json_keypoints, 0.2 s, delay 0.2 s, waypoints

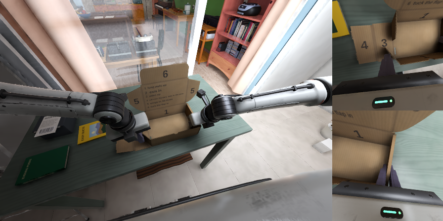R 447 -221 819, 44 5 -90, 11 -99 0, 11. L 388 44 853, 16 -13 -98, 10 -98 15, 0. Base. Head -12 49. Camera 145 -15 1298, 65 -14 -75, -21 -98 0
{"right": {"points": [393.8, -226.5, 926.2, 445.1, -205.5, 818.7, 448.6, -236.0, 818.8]}, "left": {"points": [368.5, 59.4, 970.1, 388.7, 34.2, 854.1, 386.7, 53.9, 851.2]}, "base": [0.0, 0.0, 0.000], "head": [-0.209, 0.849]}

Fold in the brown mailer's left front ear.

{"right": {"points": [391.9, -227.6, 916.6, 440.5, -206.5, 807.9, 444.1, -236.5, 807.9]}, "left": {"points": [398.9, -4.4, 971.4, 405.7, -30.7, 854.0, 403.5, -11.0, 851.2]}, "base": [0.1, -0.2, -0.001], "head": [-0.226, 0.848]}
